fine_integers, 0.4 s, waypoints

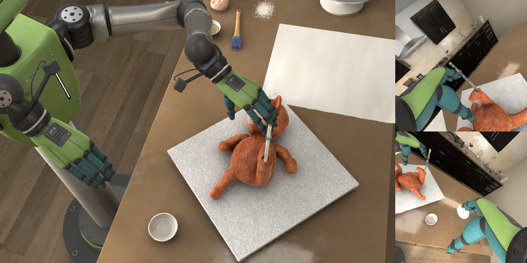R 444 -127 422, 0 0 -100, 100 8 0, 96, tips 15 -12 123, 21 106 124, 4 106 125, -13 107 122, -28 104 102. L 651 201 296, 34 -5 -94, -93 15 -34, 96, tips 15 12 123, 18 -102 125, 4 -107 125, -12 -107 122, -28 -104 102. Camera 916 -314 1183, -35 41 -84, 83 55 -8
44392,-12684,42164,-21286,-23105,-4,9600,1494,-1202,12307,2111,10563,12425,394,10632,12533,-1255,10667,12163,-2815,10435,10223,65121,20113,29634,-18780,21960,-3804,9600,1508,1223,12301,1781,-10236,12502,439,-10665,12510,-1232,-10719,12151,-2810,-10440,10220

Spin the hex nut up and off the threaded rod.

44373,-12806,42160,-21284,-23100,-4,9600,1492,-1201,12307,2112,10562,12425,393,10631,12533,-1256,10666,12164,-2815,10434,10224,63520,17393,29762,-18687,22004,-3823,9600,1501,1194,12310,2183,-10627,12423,381,-10683,12498,-1257,-10692,12153,-2816,-10435,10224
